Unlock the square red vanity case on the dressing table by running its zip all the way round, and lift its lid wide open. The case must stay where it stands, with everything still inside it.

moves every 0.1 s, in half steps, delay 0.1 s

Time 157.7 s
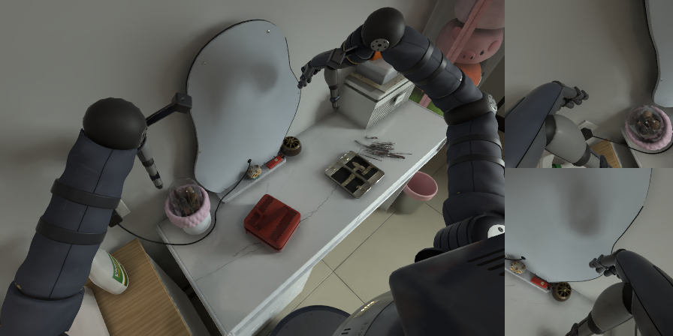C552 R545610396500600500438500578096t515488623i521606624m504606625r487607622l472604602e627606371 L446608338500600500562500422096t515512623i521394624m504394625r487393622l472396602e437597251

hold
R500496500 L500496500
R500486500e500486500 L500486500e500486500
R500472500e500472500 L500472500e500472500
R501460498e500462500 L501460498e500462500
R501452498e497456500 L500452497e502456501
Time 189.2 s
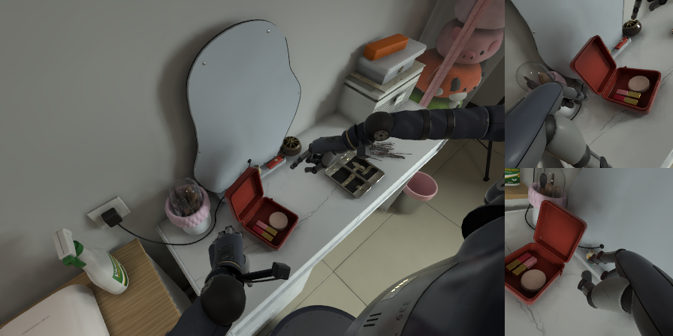C552 R546661371481596480410491543000t531558614i526609623m505538584r490534569l479535560e654601354 L495660307516598513525509404096t515512623i521396625m504393625r488393621l472396602e444626213

Rt489455499i498498501m499551516r498566527l493569527
Rt494478496m500525502l496550504
Rt497490498m500510499r500517497l500522494
Rr500506499l500509496
hold
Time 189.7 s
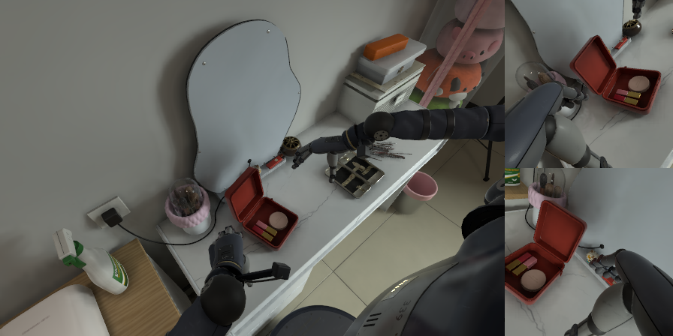C552 R546661371481596480410491543096t516489623i521606624m504604626r487604622l472599605e654601354 L495661307516598513525509404096t515512623i521396625m504393625r488393621l472397603e444626213

hold
hold
hold
hold
hold
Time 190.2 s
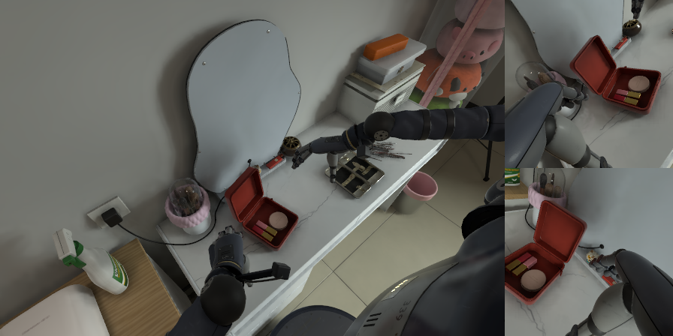C552 R546661371481596480410491543096t515488623i521606624m504607625r487607622l472603603e654601354 L495660307516598513525509404096t515512623i521396625m504393625r488393621l472397603e444626213

hold
hold
hold
hold
hold
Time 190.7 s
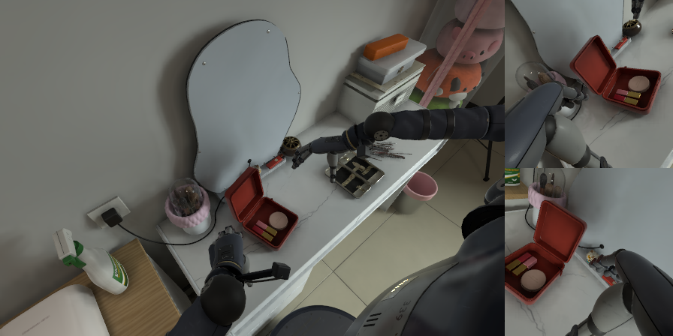C552 R546661371481596480410491543096t515488623i521606624m504607625r487607622l472603603e654601354 L495660307516598513525509404096t515512623i521396625m504393625r488393621l472397603e444626213

done
